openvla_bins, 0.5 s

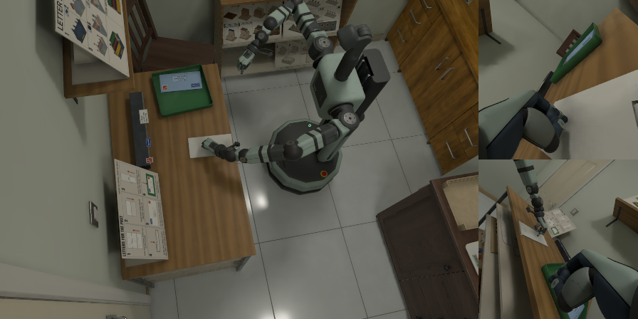R 14 -455 1944, -30 59 75, -58 51 -63, 0, tips 18 37 67, 14 40 105, 5 36 62, -8 33 55. L -163 -68 1908, -35 16 92, 73 67 16, 0, tips 18 -37 68, 15 -42 105, 5 -37 63, -8 -34 55. Base. Camera 2589, 7 -37 -93

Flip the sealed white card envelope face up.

128 128 128 128 128 128 0 128 128 128 128 128 128 128 128 128 128 128 128 166 120 129 128 128 128 0 128 128 128 128 129 128 128 128 128 128 128 128 128 128 128
